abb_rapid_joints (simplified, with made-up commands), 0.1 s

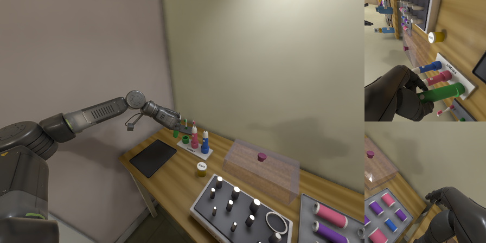R joints 63 82 -8 125 -92 101 -144, 380 -373 258, 0 0 -100, 100 0 0, 96, tips 15 -12 123, 21 106 124, 4 106 125, -13 107 122, -28 104 102. L joints 115 67 -100 96 122 -51 -105, 579 281 159, 72 -6 -69, 26 95 19, 10, tips 15 -30 124, 15 -65 125, 6 -45 63, -10 -43 56, -22 -42 51. Torso joints 179. Base. Head 24 25. Camera 163 38 500, 74 38 -55, 41 -91 -7
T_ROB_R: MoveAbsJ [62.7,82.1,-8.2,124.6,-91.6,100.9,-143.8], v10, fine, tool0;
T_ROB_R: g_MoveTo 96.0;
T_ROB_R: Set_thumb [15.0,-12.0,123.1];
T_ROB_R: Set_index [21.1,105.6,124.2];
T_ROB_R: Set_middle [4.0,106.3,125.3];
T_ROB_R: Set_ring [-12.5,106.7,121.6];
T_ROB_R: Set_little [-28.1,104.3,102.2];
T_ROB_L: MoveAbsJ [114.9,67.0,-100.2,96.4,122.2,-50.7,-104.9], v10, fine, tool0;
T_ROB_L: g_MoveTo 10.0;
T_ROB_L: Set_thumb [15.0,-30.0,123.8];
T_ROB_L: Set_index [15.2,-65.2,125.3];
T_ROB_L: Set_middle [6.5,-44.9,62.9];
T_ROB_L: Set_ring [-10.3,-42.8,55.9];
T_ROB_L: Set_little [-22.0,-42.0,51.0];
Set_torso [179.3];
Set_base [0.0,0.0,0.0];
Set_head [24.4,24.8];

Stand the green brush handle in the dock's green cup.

T_ROB_R: MoveAbsJ [61.7,82.6,-8.0,124.8,-91.7,100.1,-143.8], v40, fine, tool0;
T_ROB_L: MoveAbsJ [110.7,66.5,-99.9,95.9,124.1,-39.0,-104.6], v200, fine, tool0;
T_ROB_L: g_MoveTo 0.0;
T_ROB_L: Set_thumb [16.2,-45.3,118.9];
T_ROB_L: Set_index [17.6,-49.2,120.2];
T_ROB_L: Set_middle [6.4,-44.6,63.6];
T_ROB_L: Set_ring [-10.5,-43.2,55.7];
T_ROB_L: Set_little [-21.6,-41.9,51.0];
Set_torso [181.1];
Set_base [-0.1,0.0,0.0];
